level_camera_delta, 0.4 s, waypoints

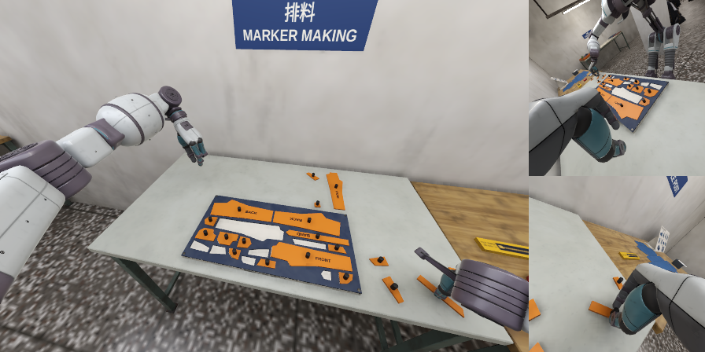R 510 575 193, 7 100 3, 91 -8 41, 1, tips 21 42 153, 24 72 155, 9 55 89. L -285 430 636, 6 100 -5, -80 7 60, 13, tips 21 -35 154, 23 -81 155, 9 -54 92. Base. Camera 604, 0 63 78, 100 0 0

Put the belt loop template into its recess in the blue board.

R496473502500494500499t501507499i501493498m500500493 Lt500500500i500500500m499500500 B500500500
